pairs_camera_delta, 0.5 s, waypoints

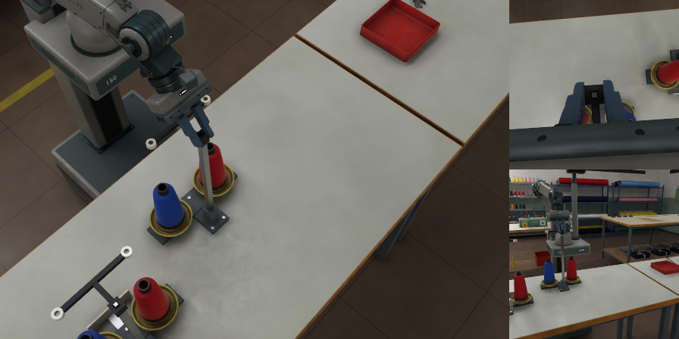R -103 -65 1070, 40 75 52, -67 63 -39, 21. Base. Camera 1264, 0 -51 -86

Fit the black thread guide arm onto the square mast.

position x=-3 y=+2 z=+10 rotation rx=-0.9 ry=+0.4 rz=-0.8 grip=-21
